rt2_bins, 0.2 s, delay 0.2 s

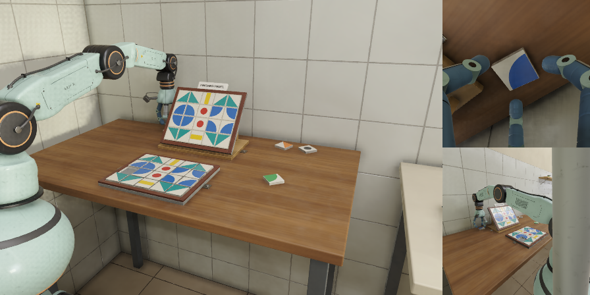R 674 8 38, 0 0 -100, 94 34 0, 67, tips 0 -42 147, 35 21 147, -36 20 147. Base. Camera -488 -759 471, 85 38 -37, 41 -91 -1

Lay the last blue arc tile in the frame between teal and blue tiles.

0 130 127 120 131 126 128 135 128 128 128 128 128 128 128 128 128 128 128 128
